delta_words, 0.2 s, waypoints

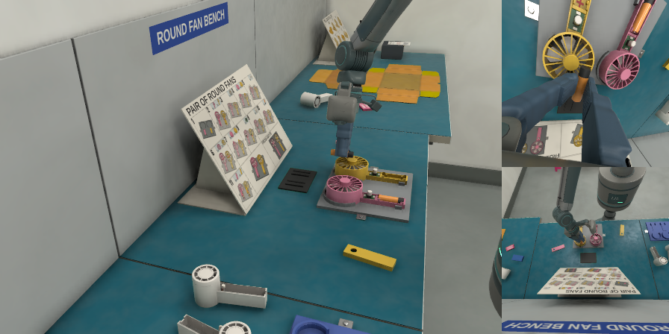R 227 508 1047, -11 96 -27, -33 -29 -90, 14. Base. Camera 594, -1 46 89, 100 3 0

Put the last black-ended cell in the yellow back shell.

R right 90 down 10 near 20 tipnear 1 close 5 B500500500
